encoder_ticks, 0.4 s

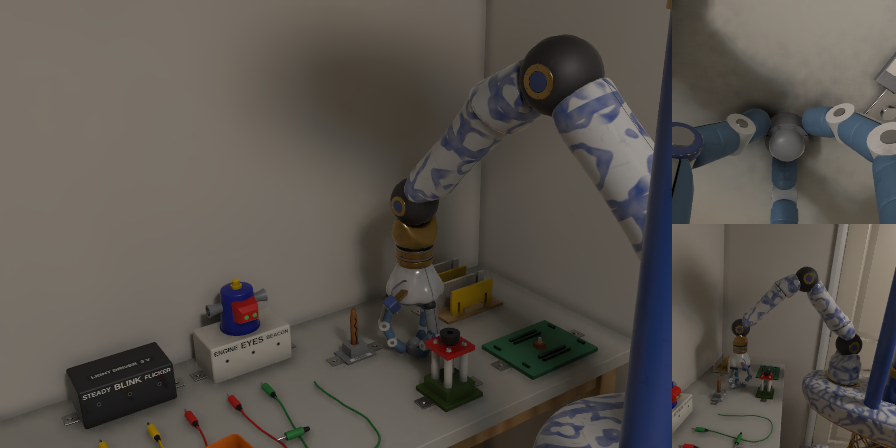R joints -32 36 0 102 0 42 8, 460 250 15, 0 0 -100, 91 41 0, 26, tips 0 -19 147, 19 11 147, -19 11 146. Torso joints 472. Camera -577 492 639, 93 -11 -36, -13 -99 -4
1687,2460,2051,3204,2048,2529,2137,26,0,-19,147,19,11,147,-19,11,146,472

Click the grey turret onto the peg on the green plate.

1689,2448,2051,3207,2048,2538,2135,7,0,-7,141,4,2,139,-4,2,139,472
